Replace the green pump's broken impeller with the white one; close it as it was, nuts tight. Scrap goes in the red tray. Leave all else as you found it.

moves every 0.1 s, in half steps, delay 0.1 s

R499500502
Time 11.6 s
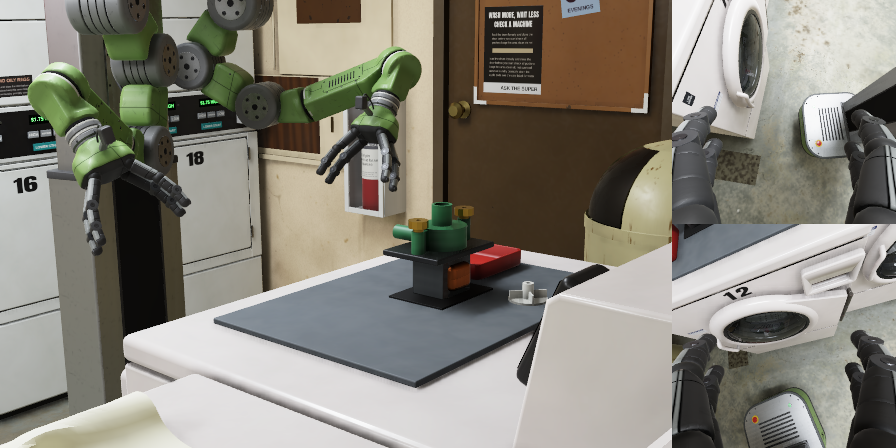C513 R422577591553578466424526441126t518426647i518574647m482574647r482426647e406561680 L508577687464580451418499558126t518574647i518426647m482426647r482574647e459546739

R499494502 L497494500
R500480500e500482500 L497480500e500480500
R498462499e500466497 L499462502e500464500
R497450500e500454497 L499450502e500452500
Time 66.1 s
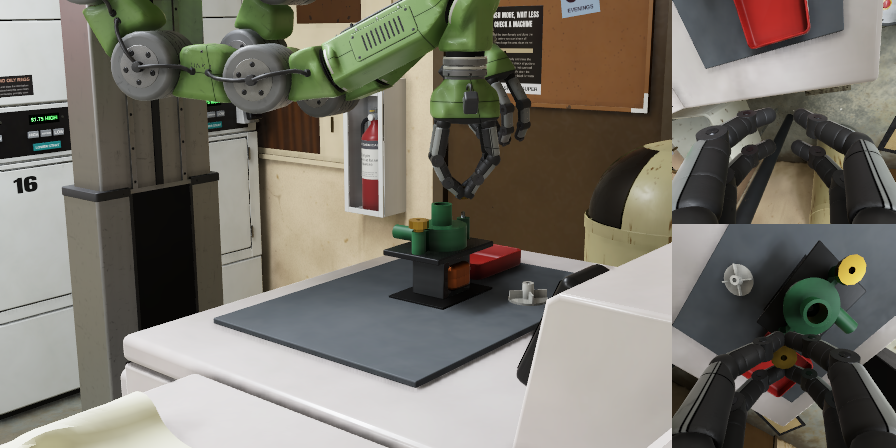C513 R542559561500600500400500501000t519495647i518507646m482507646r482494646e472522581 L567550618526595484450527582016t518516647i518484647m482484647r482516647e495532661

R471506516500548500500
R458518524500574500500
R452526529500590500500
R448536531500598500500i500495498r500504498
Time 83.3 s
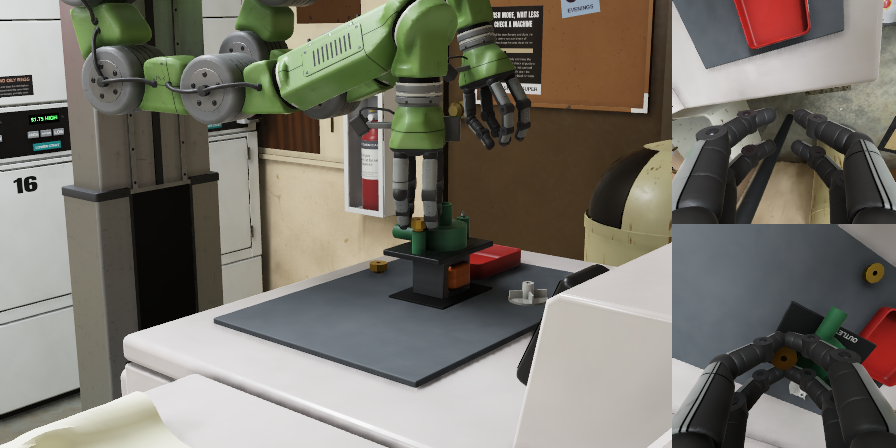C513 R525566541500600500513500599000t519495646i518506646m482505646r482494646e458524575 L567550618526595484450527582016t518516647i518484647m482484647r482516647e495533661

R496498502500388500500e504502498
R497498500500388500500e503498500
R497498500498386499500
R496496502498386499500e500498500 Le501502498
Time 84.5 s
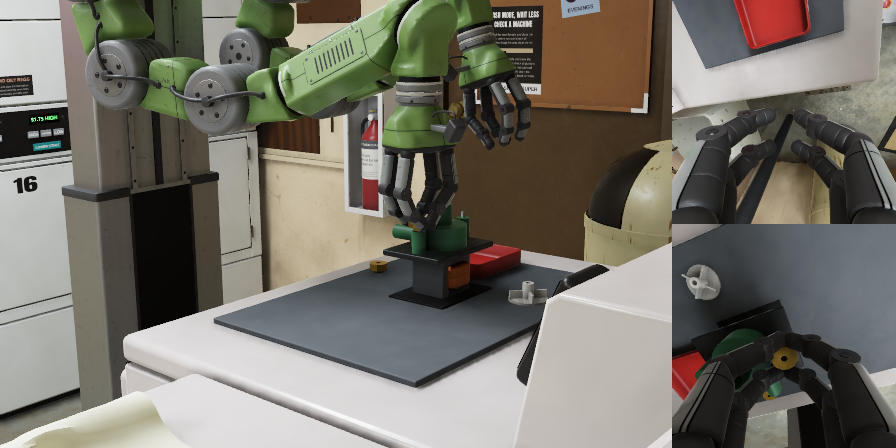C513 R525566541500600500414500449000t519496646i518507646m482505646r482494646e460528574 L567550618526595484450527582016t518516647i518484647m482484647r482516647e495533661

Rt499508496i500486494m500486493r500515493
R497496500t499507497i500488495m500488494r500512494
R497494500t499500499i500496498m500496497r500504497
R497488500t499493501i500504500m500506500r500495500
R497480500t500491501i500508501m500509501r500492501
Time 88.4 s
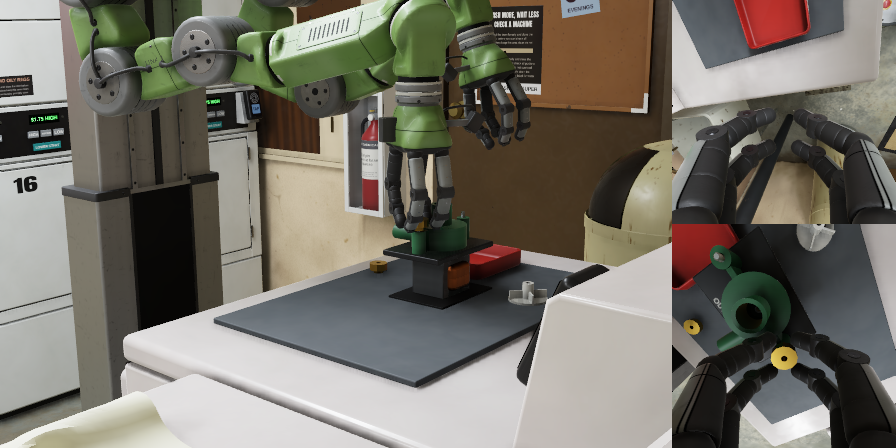C513 R525566541500600500532500405012t519486647i518514647m482514647r482486647e456512576 L567550618526595484450527582016t518516647i518484647m482484647r482516647e495532661

R499500502500494500500t500506500i500494500m500494500r500506500
R498500503501492498500t500505500i500495500m500494500r500501500
R498498503501490498500t500501499i500498499m500497499r500503499
R499498502500482500500t500506497i500491496m500490496r500510496
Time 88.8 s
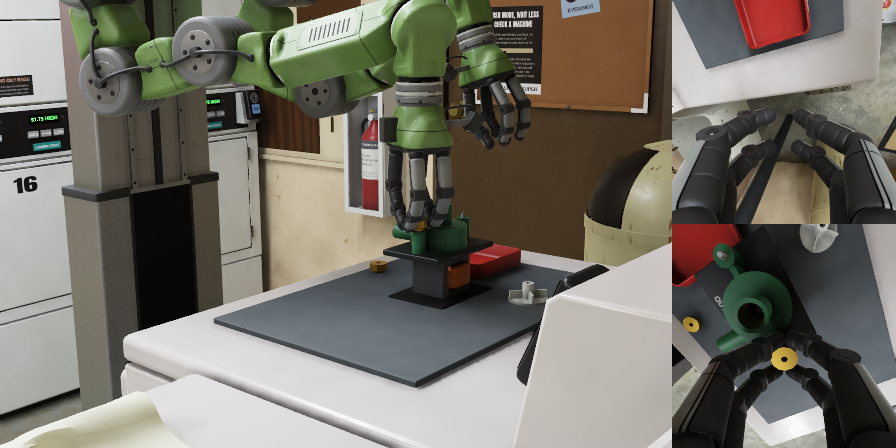C513 R525566541500600500536500407000t519494647i518508647m482509648r482491648e456512576 L567550618526595484450527582016t518516647i518484647m482484647r482516647e495532661

R499500502500472500500t500510495i500485493m500484492r500517493
R499498502498452499500t500511495i500484493m500483492r500517492
R499498502498432499500t500511495i500483492m500483491r500517492
R499498502500410500500t499511495m500482491
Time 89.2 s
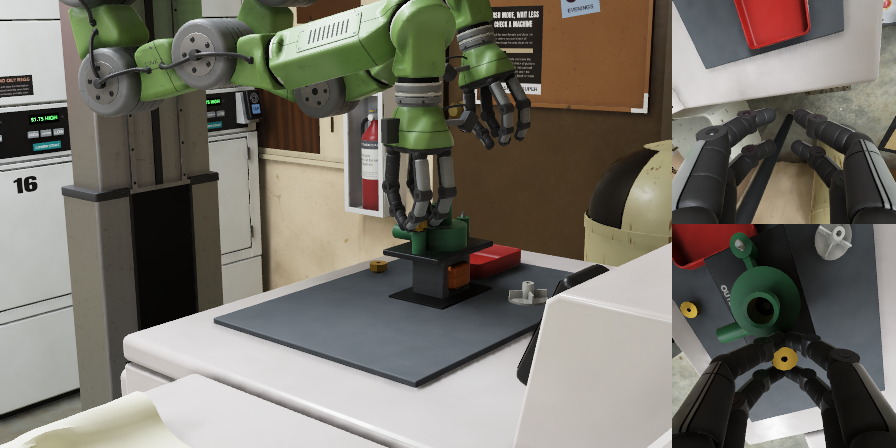C513 R525566541500600500554500416000t519495646i518507646m482506647r482494646e456513576 L567550618526595484450527582016t518516647i518484647m482484647r482516647e495532661

R499498502500396500500m500483491
R499498502500388500500
R498498503500386500500
R498496503500386500500
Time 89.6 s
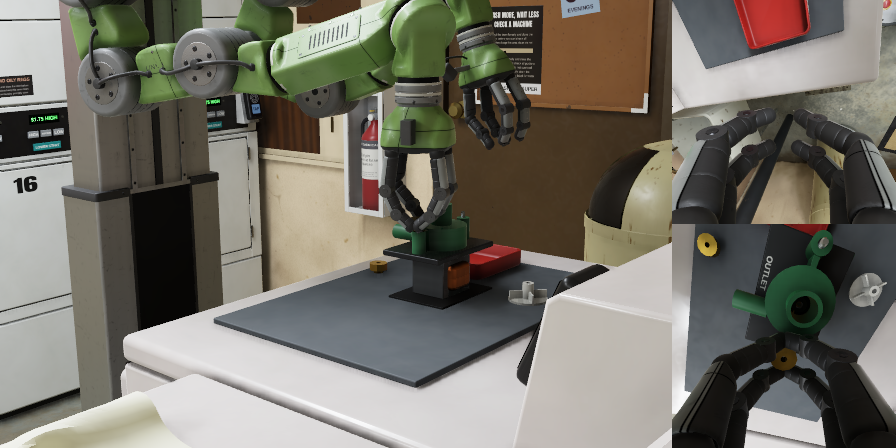C513 R525566541500600500596500471000t519498645i518504646m482506647r482494646e456516576 L567550618526595484450527582016t518516647i518484647m482484647r482516647e495532661

R498498503500386500500
R498498503500386500500
R498498503500386500500
R499498502500386500500
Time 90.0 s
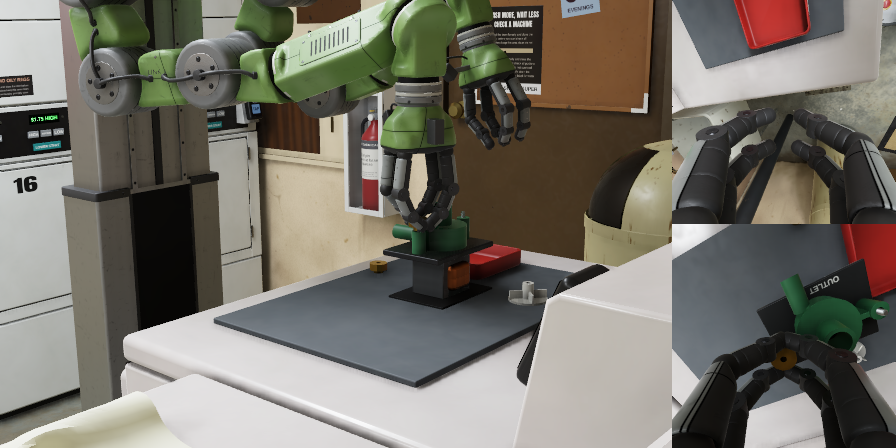C513 R525566541500600500586500550000t519498645i518504646m482505647r482494646e457520575 L567550618526595484450527582016t518516647i518484647m482484647r482516647e495532661

R499496502500386500500r500517491
R499496502500386500500
R499498502500386500500
R499498502500386500500
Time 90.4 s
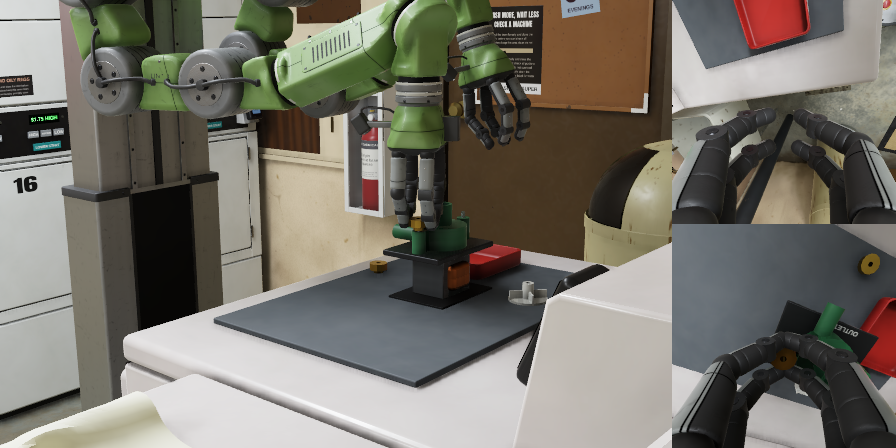C513 R525566541500600500523500597000t519498646i518504646m482505646r482494646e458523575 L567550618526595484450527582016t518516647i518484647m482484647r482516647e495532661

R499498502500388500500e503502500
R499498502500386500500
R498498503500386500500e501500498
R498498503498386499500e501500498
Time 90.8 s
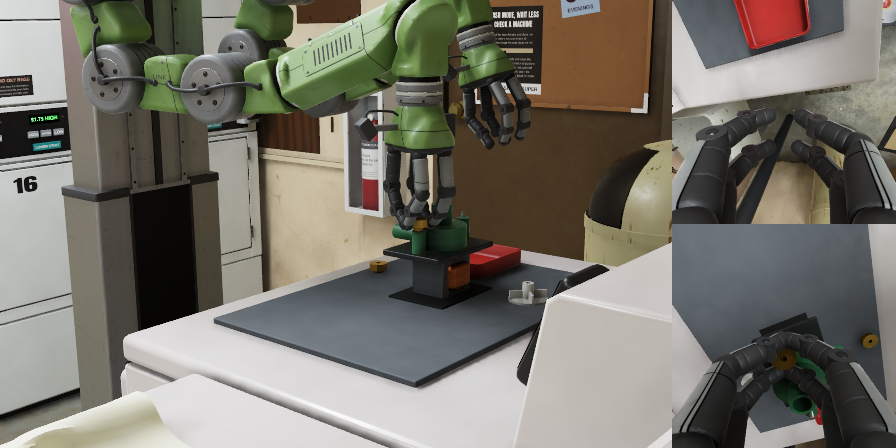C513 R525566541499600500444499583000t519498645i518504646m482505646r482494646e459525575 L567550618526595484450527582016t518516647i518484647m482484647r482516647e495532661

R499498502498388499500
R498498503500386500500
R498496503500386500500
R499498502500386500500
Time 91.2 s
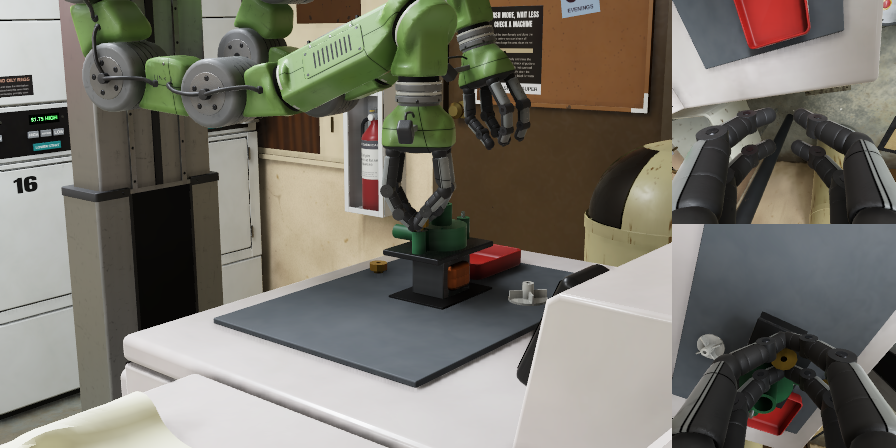C513 R525566541500600500401500517000t519498645i518504646m482505646r482494646e459526575 L567550618526595484450527582016t518516647i518484647m482484647r482516647e495532661

R498498503500394500500
R498498503500432500500i500485492
R498498503500472500500
hold
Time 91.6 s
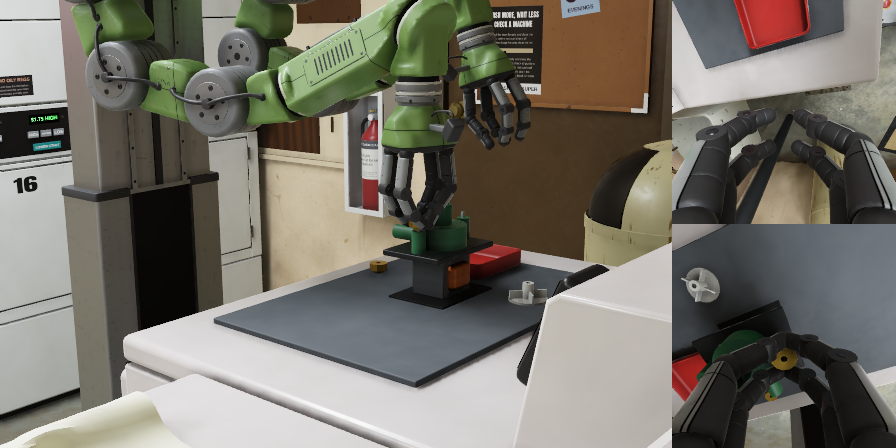C513 R525566541500600499414500450000t519498645i518505646m482506647r482495646e460529574 L567550618526595484450527582016t518516647i518484647m482484647r482516647e495532661

hold
R498494503r500517492
R498492503t500503497i500491495m500489494r500511494
R498484503t500494500i500501499m500500498r500500498
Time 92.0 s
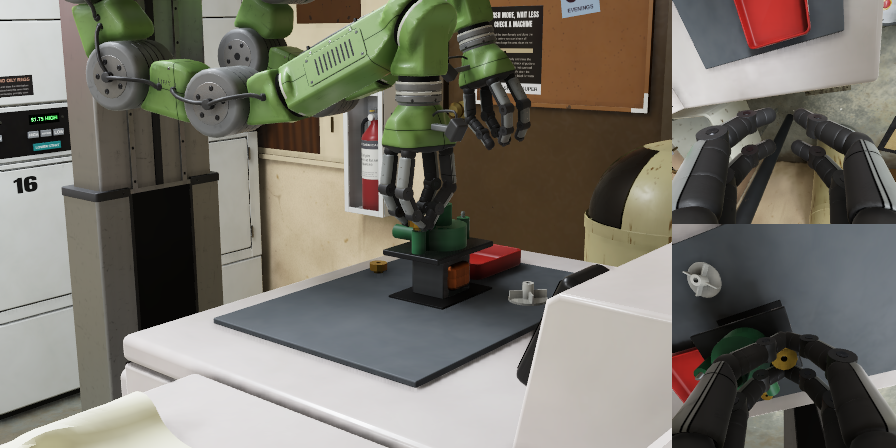C513 R525566541500600499415499447000t519498645i518505646m482506647r482495646e460529574 L567550618526595484450527582016t518516647i518484647m482484647r482516647e495532661

R498476503500506500500t499488501i500509500m500508500r500492500
R499478502500530500500t499488502i500510501m500508500r500491500
R497488500500556500500i500509501m500508501r500493501
R497496500500584500500i500504501m500504501
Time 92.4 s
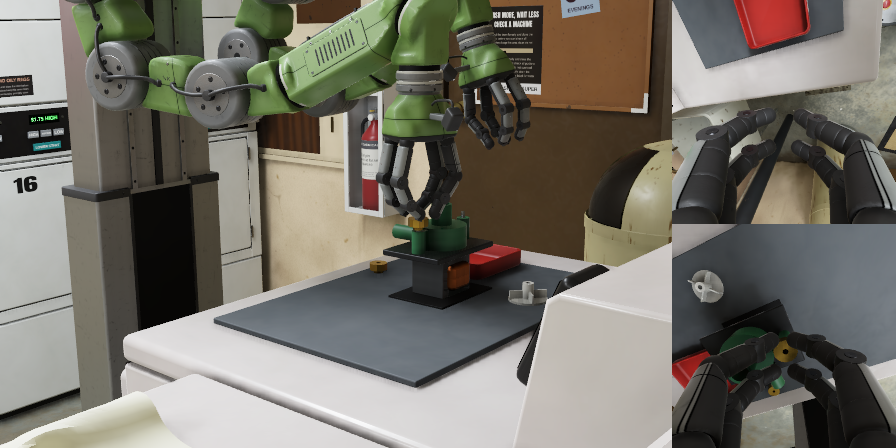C513 R525563541500600500409500459010t518487646i518512646m482512646r482488646e460526574 L567550618526595484450527582016t518516647i518484647m482484647r482516647e495532661

R497500500500604500500m500501500
R497500500500612500500
R497498500500612500500
R497498500500612500500
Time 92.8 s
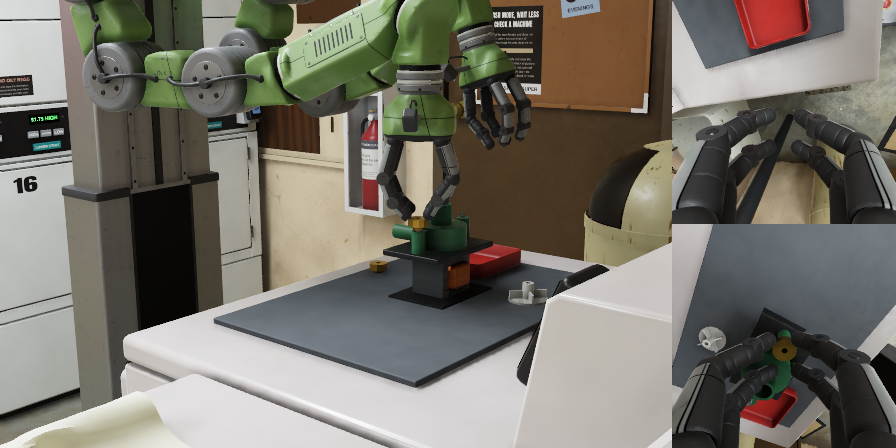C513 R525562541499600500409499540014t518485647i518515647m482514646r482486646e459521575 L567550618526595484450527582016t518516647i518484647m482484647r482516647e495532661

R497498500498612499500
R497498500498612499500
R497498500500612500500
R497500500500614500500
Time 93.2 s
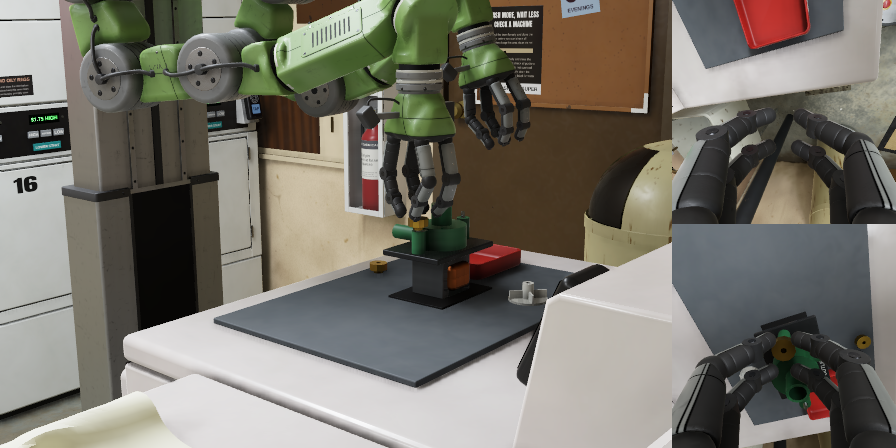C513 R525562541500600500457500590014t518485647i518515647m482514646r482486646e458517575 L567550618526595484450527582016t518516647i518484647m482484647r482516647e495532661

R497498500500612500500
R497500500500612500500
R497498500500612500500e498488499
R497498500500612500500e501498498
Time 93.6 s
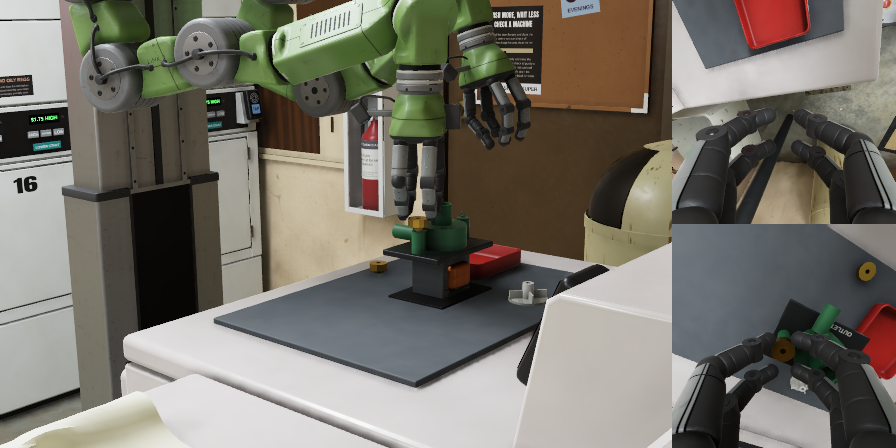C513 R525563541499600500536500593014t518485647i518515647m482514646r482486646e457512576 L567550618526595484450527582016t518516647i518484647m482484647r482516647e495532661

R497498500501614498500
R497498500500614500500e501498498
R496500502500612500500e501502498
R499498502500612500500e501502498
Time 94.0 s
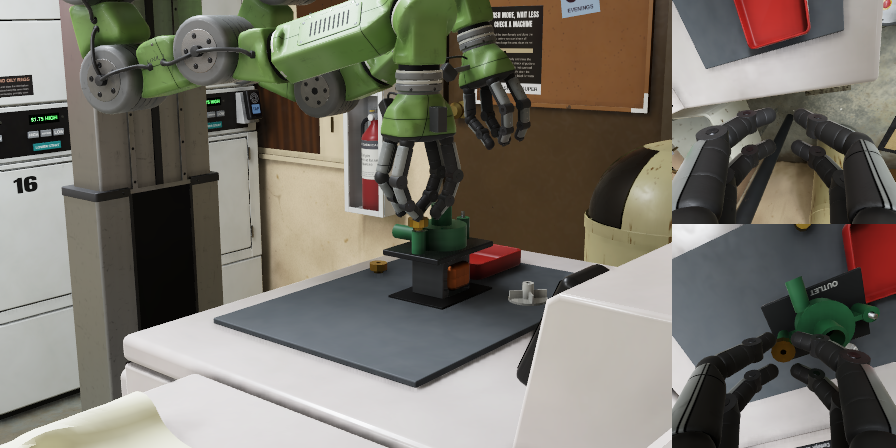C513 R525563541500600500592500538014t518485647i518515647m482514646r482486646e457511576 L567550618526595484450527582016t518516647i518484647m482484647r482516647e495532661

R497498500500612500500e501500498
R497498500500612500500e501498498
R497500500500614500500e500502500
R497504500500614500500e500502500
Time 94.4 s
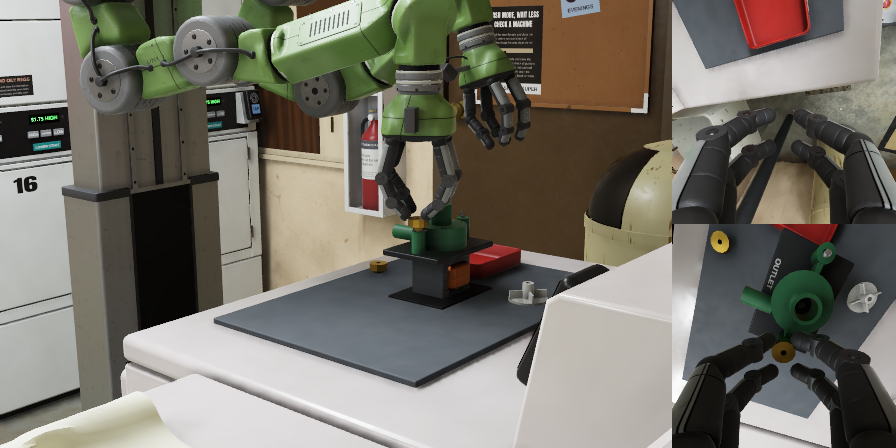C513 R525562541500600500592500460014t518485647i518515647m482514646r482486646e457512576 L567550618526595484450527582016t518516647i518484647m482484647r482516647e495532661

R496510502500610500500e500508500
R497512500498592499500e499506502
R497516500498570499500e499504502
R499510502500538500500e500500500
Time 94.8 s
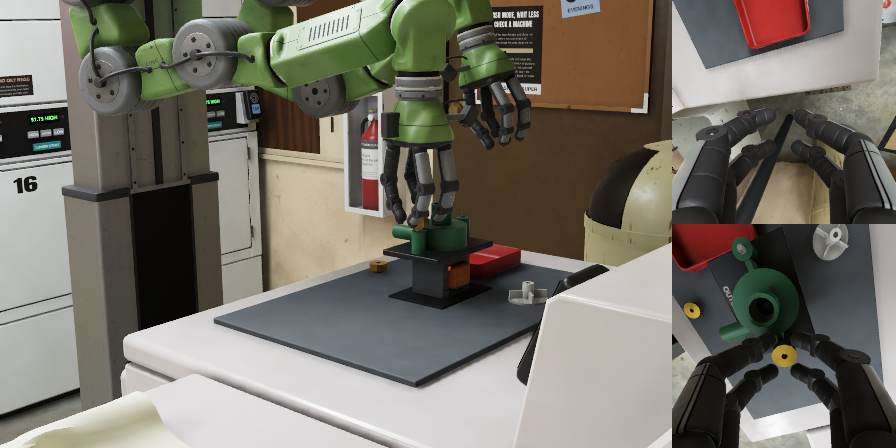C513 R525565541500600500543500410014t518485647i518515647m482514646r482486646e456513576 L567550618526595484450527582016t518516647i518484647m482484647r482516647e495532661

R498504503500514500500e501500498
R497500500
hold
hold
hold
